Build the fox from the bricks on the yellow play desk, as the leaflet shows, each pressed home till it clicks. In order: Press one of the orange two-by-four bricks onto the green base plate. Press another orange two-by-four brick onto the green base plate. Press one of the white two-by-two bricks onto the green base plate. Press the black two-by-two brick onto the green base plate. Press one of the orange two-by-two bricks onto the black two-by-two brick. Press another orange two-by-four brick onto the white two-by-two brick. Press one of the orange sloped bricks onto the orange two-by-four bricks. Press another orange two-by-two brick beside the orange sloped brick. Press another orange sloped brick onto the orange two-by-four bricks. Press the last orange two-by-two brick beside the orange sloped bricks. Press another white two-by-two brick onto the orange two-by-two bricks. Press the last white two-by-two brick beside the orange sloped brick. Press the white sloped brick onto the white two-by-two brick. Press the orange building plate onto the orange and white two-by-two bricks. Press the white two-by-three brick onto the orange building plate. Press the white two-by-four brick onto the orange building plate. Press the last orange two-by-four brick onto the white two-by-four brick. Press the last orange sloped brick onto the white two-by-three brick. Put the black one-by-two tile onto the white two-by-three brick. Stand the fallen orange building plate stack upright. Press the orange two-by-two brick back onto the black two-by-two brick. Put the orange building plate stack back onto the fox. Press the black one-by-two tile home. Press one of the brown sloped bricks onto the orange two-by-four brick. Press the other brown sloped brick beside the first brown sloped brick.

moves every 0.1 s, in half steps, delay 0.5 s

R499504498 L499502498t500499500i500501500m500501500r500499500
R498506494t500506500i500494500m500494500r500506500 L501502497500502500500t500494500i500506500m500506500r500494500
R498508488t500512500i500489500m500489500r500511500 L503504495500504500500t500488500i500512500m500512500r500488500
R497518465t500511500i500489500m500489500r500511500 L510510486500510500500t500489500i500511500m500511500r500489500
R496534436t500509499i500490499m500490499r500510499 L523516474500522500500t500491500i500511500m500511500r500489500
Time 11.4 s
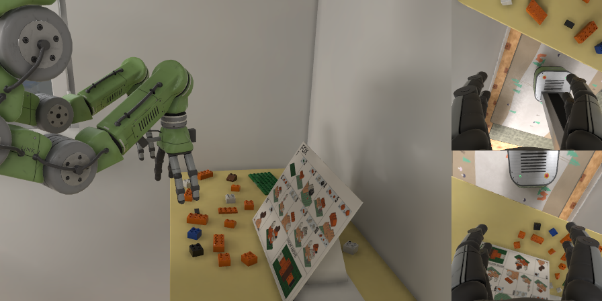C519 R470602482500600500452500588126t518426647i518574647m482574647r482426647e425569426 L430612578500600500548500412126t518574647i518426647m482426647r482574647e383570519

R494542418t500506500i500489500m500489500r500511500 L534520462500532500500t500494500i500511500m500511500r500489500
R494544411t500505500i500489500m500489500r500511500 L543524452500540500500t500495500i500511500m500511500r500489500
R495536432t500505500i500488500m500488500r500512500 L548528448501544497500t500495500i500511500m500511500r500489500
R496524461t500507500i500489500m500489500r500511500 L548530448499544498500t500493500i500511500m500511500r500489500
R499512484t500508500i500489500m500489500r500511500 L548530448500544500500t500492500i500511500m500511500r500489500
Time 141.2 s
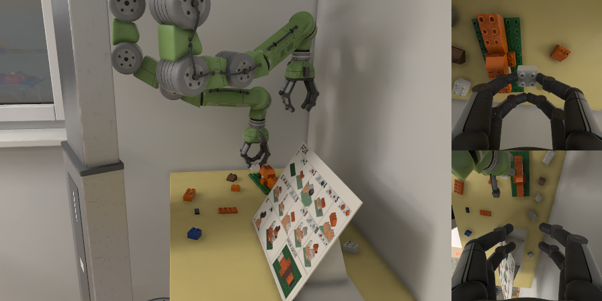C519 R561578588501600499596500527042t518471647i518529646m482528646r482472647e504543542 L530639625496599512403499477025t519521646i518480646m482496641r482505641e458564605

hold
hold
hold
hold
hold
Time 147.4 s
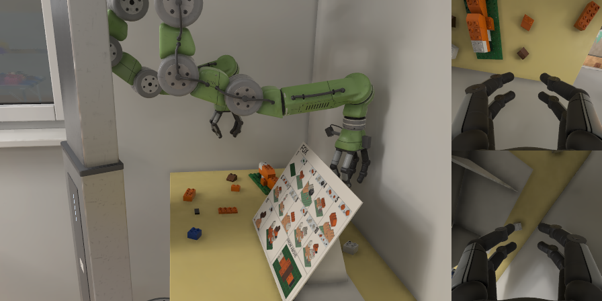C519 R588617521501600498576501565038t518473647i518527647m482527647r482473647e510556517 L500615639500600502404500473042t518529646i518471646m482472646r482529646e433564604

R505562482 Le505474503
R499538492e506504498 Le503474501
R499518498
hold
hold
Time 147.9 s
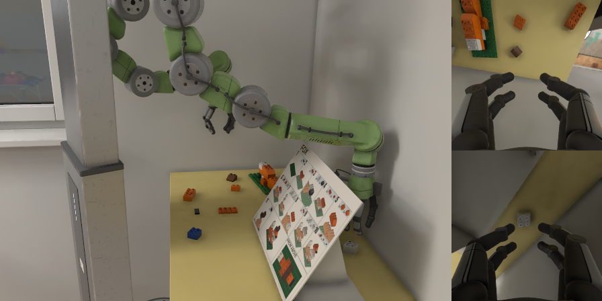C519 R592643504502600498568500574038t518473647i518527647m482527647r482473647e516562511 L496612639500600501404500473042t518529646i518471646m482472646r482529646e428563602

R499502503
hold
hold
R500502500
hold
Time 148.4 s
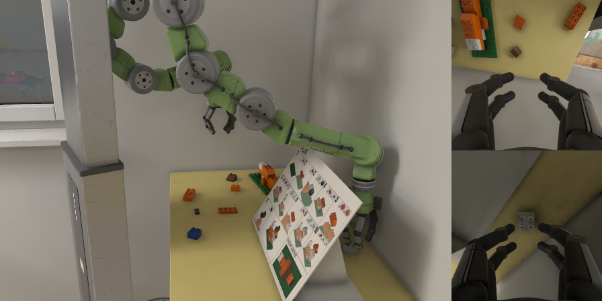C519 R592650502503600498567500574038t518473647i518527647m482527647r482473647e519563509 L496612639500600501404500473042t518529646i518471646m482472646r482529646e428560602

hold
hold
hold
R501500502 L496504501
hold
L496504501
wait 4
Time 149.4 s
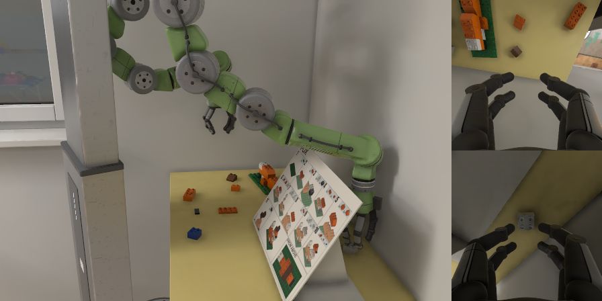C519 R592650503503600498567500574038t518473647i518527647m482527647r482473647e518563510 L496612639500600501404500473042t518529646i518471646m482472646r482529646e428560602

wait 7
R499506498
R497510499497498499500
R497516499
R498522501
R500522500
R498522501t500504500i500497500m500497500r500503500
R500518500t500506500i500492500m500492500r500509500
R500514500t500506500i500490500m500490500r500505500
